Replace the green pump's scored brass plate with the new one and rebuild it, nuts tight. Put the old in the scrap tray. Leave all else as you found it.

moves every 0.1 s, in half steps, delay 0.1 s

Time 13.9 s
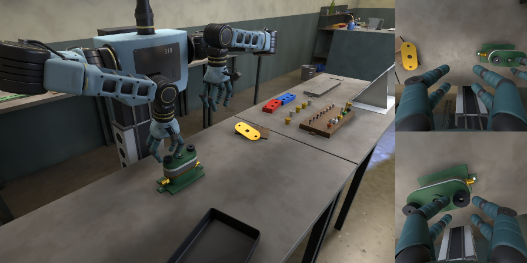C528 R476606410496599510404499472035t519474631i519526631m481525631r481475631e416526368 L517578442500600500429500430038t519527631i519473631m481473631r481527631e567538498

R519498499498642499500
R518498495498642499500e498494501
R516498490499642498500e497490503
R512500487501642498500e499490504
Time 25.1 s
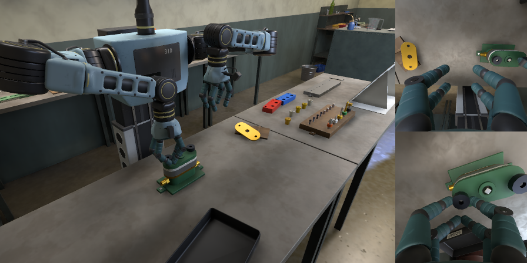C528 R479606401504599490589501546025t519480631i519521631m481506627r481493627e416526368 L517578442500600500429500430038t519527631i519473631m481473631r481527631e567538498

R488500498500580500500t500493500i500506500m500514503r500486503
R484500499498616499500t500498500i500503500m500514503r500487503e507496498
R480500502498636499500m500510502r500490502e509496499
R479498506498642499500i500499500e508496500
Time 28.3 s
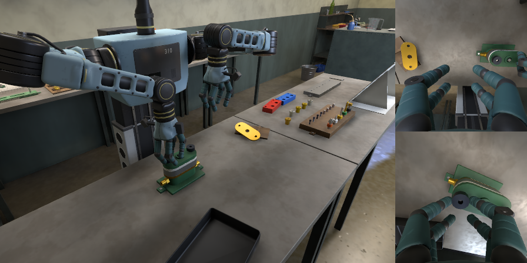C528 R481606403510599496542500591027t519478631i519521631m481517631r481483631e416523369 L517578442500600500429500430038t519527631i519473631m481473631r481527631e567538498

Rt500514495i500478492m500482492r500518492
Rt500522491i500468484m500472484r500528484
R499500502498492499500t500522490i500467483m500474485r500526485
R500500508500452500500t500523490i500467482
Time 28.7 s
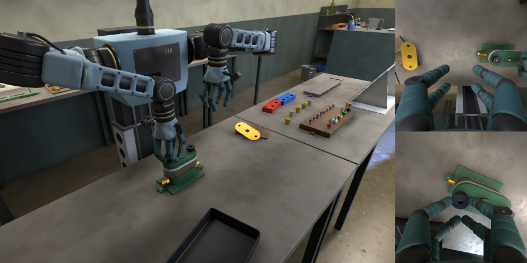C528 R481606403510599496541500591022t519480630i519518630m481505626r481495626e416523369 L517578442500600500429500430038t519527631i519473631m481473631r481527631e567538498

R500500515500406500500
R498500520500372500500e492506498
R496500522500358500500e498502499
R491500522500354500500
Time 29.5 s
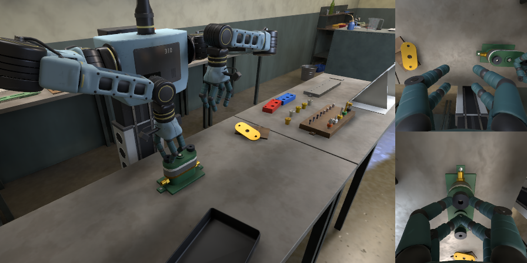C528 R480606409506599509417500555021t519481630i519518630m481505626r481495626e415525368 L517578442500600500429500430038t519527631i519473631m481473631r481527631e567538498

R477498506500354500500
R479498502500354500500
R478500497502354501500
R481500494502354501500e511502499
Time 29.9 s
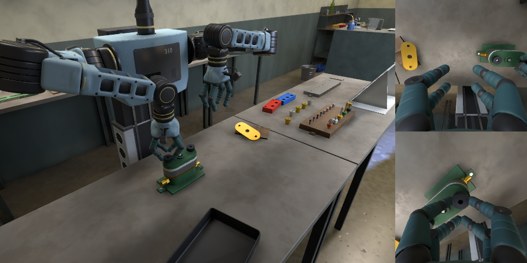C528 R476606409497599510404500472021t519481630i519518630m481505626r481495626e416526368 L517578442500600500429500430038t519527631i519473631m481473631r481527631e567538498

R482498490500354500500e514498502
R485498487500354500500e512496502
R488500484500354500500e510498501
R493500483500354500500
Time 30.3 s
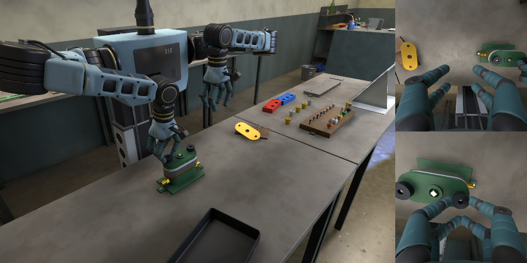C528 R473606407490599504459500409021t519481630i519518630m481505626r481495626e417526368 L517578442500600500429500430038t519527631i519473631m481473631r481527631e567538498

R497498482500354500500
R503498484500354500500
R507498485499354502500e506498500
R510498486499354502500e506494502
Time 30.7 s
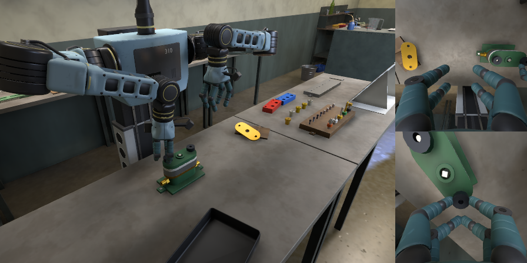C528 R473606403490599495543500410021t519481630i519518631m481505626r481495626e418526368 L517578442500600500429500430038t519527631i519473631m481473631r481527631e567538498

R514496490500354500500e499494502
R515496492500354500500e492500500
R518494497500354500500e492500500
R518494501500354500500e492500500
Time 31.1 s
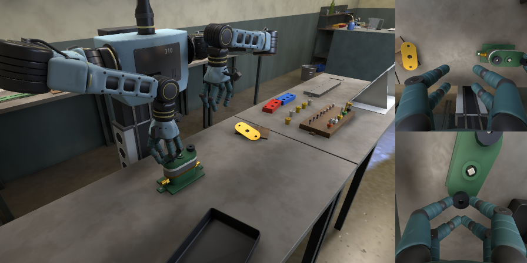C528 R476606401497599489597500475021t519481630i519519631m481505626r481495626e417526368 L517578442500600500429500430038t519527631i519473631m481473631r481527631e567538498

R517492505500362500500t500521491i500466481e491498501
R511492505500400500500
hold
R501494502
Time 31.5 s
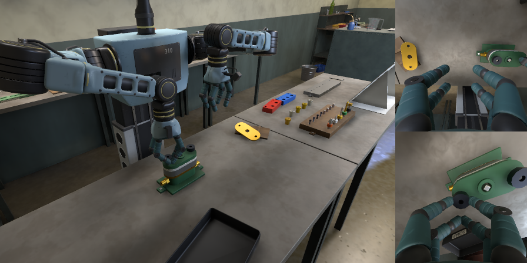C528 R479606401504599490591500542021t519481630i519519631m481505626r481495626e416526368 L517578442500600500429500430038t519527631i519473631m481473631r481527631e567538498

hold
hold
R498498501t500516494i500473487m500485492r500515492
R498500501t500506499i500490497m500495498r500505498
R498500501500508500500t500499500i500501500m500501500r500499500
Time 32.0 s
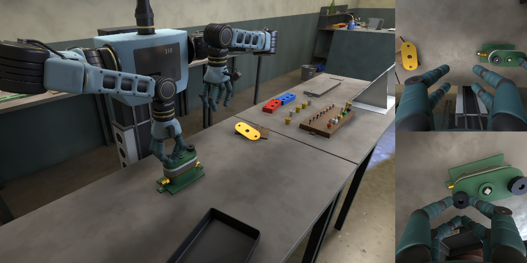C528 R480606401505599490587500549022t519481630i519519631m481506626r481495626e416526368 L517578442500600500429500430038t519527631i519473631m481473631r481527631e567538498

R496500501500522500500t500497500i500503500m500503500r500497500
R490500499500560500500t500495500i500505500m500505500r500495500
R484500497500600500500t500493500i500505500m500512502r500487502
R481500501500628500500t500495501i500505500m500514504r500486504e510498501
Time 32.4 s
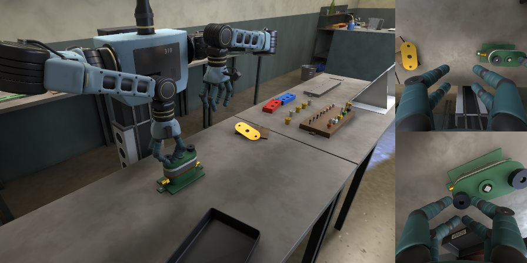C528 R478606401502599489598500521032t519476630i519524631m481511627r481489627e416526368 L517578442500600500429500430038t519527631i519473631m481473631r481527631e567538498

R480500504500640500500t500499501i500503500m500513504r500487504e510496501
R481500509498642499500i500501500m500509503r500491503
R482498511498642499500i500499500
R483498516498642499500
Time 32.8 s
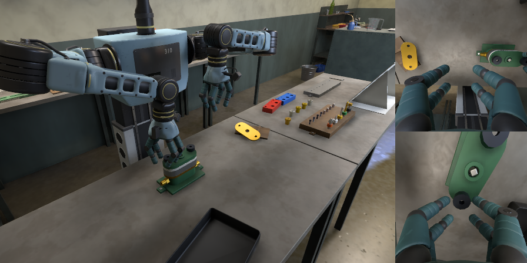C528 R475606402493599491581500441036t519475631i519526631m481523631r481476631e418526368 L517578442500600500429500430038t519527631i519473631m481473631r481527631e567538498

R486498519500642500500m500502500r500498500e500500500
R490500520500644500500e500498500
R496500520500642500500e498500499
R500500521498642499500e496500499
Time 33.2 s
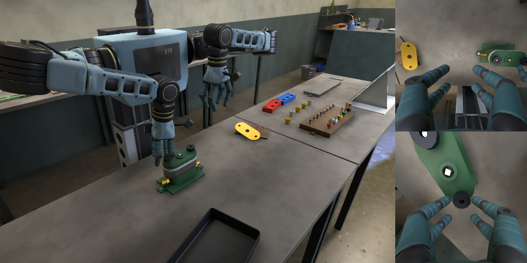C528 R473606404489599498520500402035t519475631i519526631m481525631r481475631e418526368 L517578442500600500429500430038t519527631i519473631m481473631r481527631e567538498

R504500522498642499500e496504499
R506498521498642499500e494500500
R511498520500642500500e492500500
R514498515500642500500e493496502
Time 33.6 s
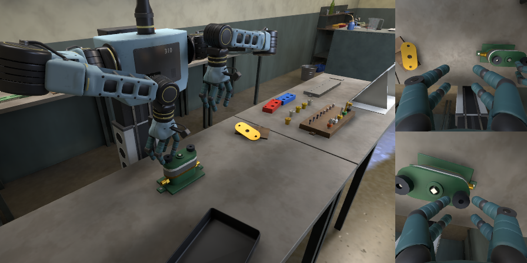C528 R474606408492599507432499427035t519475631i519526631m481525631r481474631e416526368 L517578442500600500429500430038t519527631i519473631m481473631r481527631e567538498

R517500512500642500500e490498499
R519500508500642500500e493494502
R520500504498642499500
R519498499498642499500
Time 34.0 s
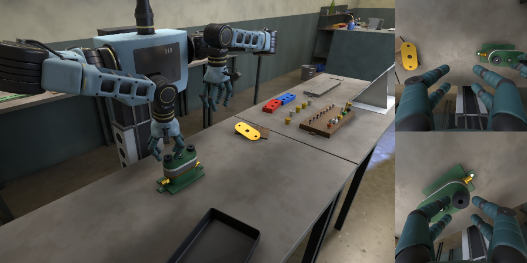C528 R477606410500599511400499503035t519475631i519526631m481525631r481474631e415525368 L517578442500600500429500430038t519527631i519473631m481473631r481527631e567538498

R518498495498642499500
R516498490501644498500
R514500488501644498500e499492502
R509500484500642500500e503488503
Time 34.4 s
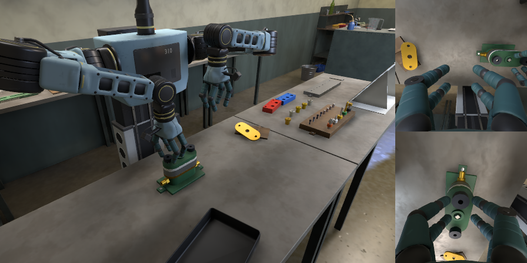C528 R481606408508599507437500577035t519475631i519526631m481525631r481474631e414525368 L517578442500600500429500430038t519527631i519473631m481473631r481527631e567538498

R507500483500642500500e508486502
R503498482498642499500e508492502
R499498483498636499500t500506500i500494500m500494500r500506500e510492503
R497498489498602499500i500489500m500490500r500510500
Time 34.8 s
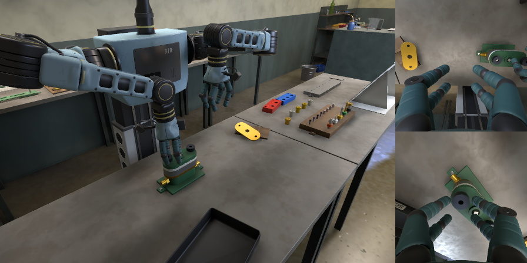C528 R482606404510599498515500599033t519476631i519525631m481525631r481475631e415523369 L517578442500600500429500430038t519527631i519473631m481473631r481527631e567538498

R495498494500560500500t500506500i500495500m500495500r500507500
R498500499500522500500t500501500i500495500m500495500r500505500
R499500502500494500500t500506498i500493498m500495498r500505498
R501500509500448500500t500514495i500479492m500481493r500518493
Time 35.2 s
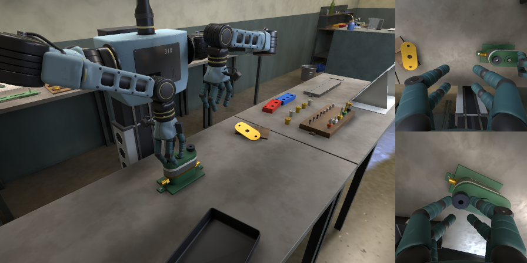C528 R481606403510599495539500592025t519479632i519520632m481517631r481483631e416523369 L517578442500600500429500430038t519527631i519473631m481473631r481527631e567538498

R502500515500402500500t500522490i500468484m500471485r500528485
R498500520500370500500t500524489i500465481m500472484r500528484e494506498
R495498524500358500500t500525489i500464480e496504499
R491498522500356500500t500524490m500480488r500520488e498504499
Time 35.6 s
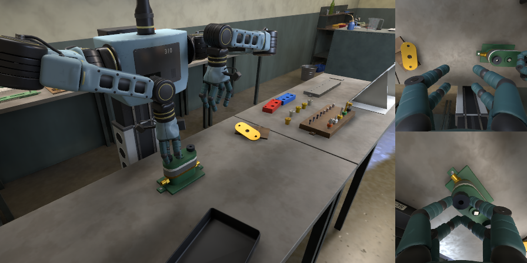C528 R482606406510599502474500597021t519481630i519519631m481505626r481495626e415524368 L517578442500600500429500430038t519527631i519473631m481473631r481527631e567538498

R487498521500356500500e499508498
R484498518500356500500e501508498
R481498515500356500500e502506499
R478498510502356501500
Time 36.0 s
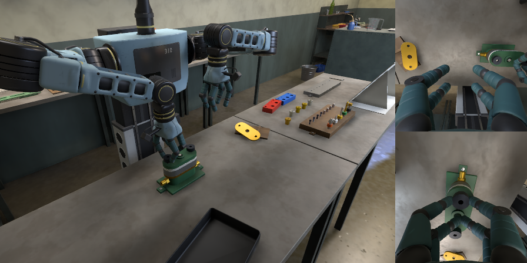C528 R479606409505599509410500544021t519481631i519518631m481505627r481495626e415525368 L517578442500600500429500430038t519527631i519473631m481473631r481527631e567538498

R477498506502354501500
R477498501500354500500
R478498497500354500500e511502499
R479498494500356500500e511500499
